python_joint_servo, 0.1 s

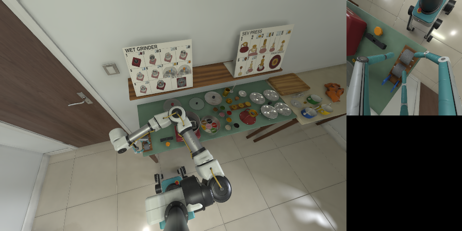R joints 102 -7 -99 100 101 -98 17, 421 142 94, 0 -34 -94, 1 94 -34, 67, tips 0 -40 200, 35 20 199, -34 20 199. Torso joints 287. Base. Camera 119 -18 1015, 48 -12 -87, -25 -97 0
arm.servo_j([1.787, -0.125, -1.721, 1.754, 1.760, -1.719, 0.297])
arm.gripper.move(0.067)
arm.move_thumb(0.000, -0.040, 0.200)
arm.move_index(0.035, 0.020, 0.199)
arm.move_middle(-0.034, 0.020, 0.199)
torso.move(0.287)
base.move(0.000, 0.000, 0.000)

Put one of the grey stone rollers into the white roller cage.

arm.servo_j([1.749, -0.129, -1.760, 1.753, 1.719, -1.691, 0.302])
